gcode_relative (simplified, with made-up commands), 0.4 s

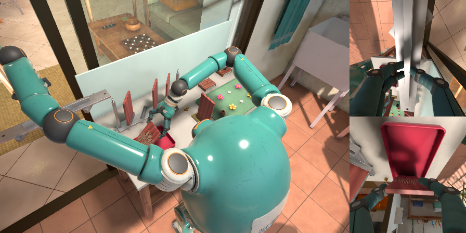R 354 121 955, -2 55 -84, -99 -13 -6, 76, tips 0 -51 145, 12 30 146, -12 56 146. L 525 469 1127, -11 -14 -98, 99 3 -12, 6, tips 0 11 145, 12 -12 146, -12 -12 147. Base. Camera -167 390 1746, 52 -38 -77, -54 -84 5

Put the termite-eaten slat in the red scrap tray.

T1 G91 G1 X0.0 Y-26.9 Z-37.8 A-6.4 B-0.1 C0.0 S61.1
T1 M100 (thumb) 0.0 -1.0 0.1
T2 G91 G1 X0.0 Y0.0 Z0.0 A0.0 B0.0 C0.0 S0.0
